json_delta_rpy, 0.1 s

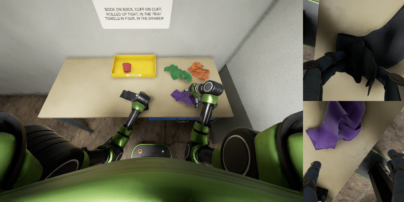R 466 -275 973, 0 0 -100, -79 -61 0, 126, tips 0 -75 145, 12 74 147, -12 74 146. L 477 67 852, -2 -1 -100, 98 20 -2, 33, tips 0 25 145, 12 -24 146, -12 -24 146. Base. Head 0 63. Camera 96 -1 1674, 45 0 -89, 0 -100 0

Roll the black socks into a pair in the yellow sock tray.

{"left": {"position": {"x": 0.3, "y": 0.2, "z": 0.1}}}
